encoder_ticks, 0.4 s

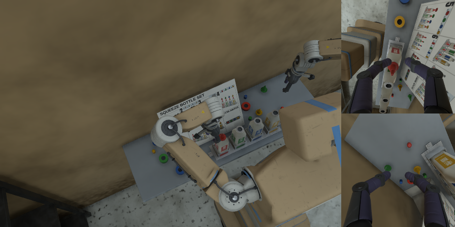R joints 106 37 -122 101 -58 4 16, 428 -273 970, 12 8 -99, -73 68 -4, 29, tips 0 -23 146, 0 22 147. L joints 114 27 -112 122 -70 12 19, 325 197 1034, 0 0 -100, 97 26 0, 27, tips 0 22 146, 0 -21 147. Torso joints 582. Base. Camera -113 416 2286, 45 -7 -89, -40 -91 -13
3255,2465,657,3193,1387,2092,2229,29,0,-23,146,0,22,147,3349,2351,775,3434,1256,2187,2259,27,0,22,146,0,-21,147,582,0,0,2048

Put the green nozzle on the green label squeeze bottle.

3098,2404,672,2979,1536,2038,2242,31,0,-24,146,0,23,147,3444,2512,692,3451,1240,2231,2096,27,0,22,146,0,-21,147,581,0,0,2048
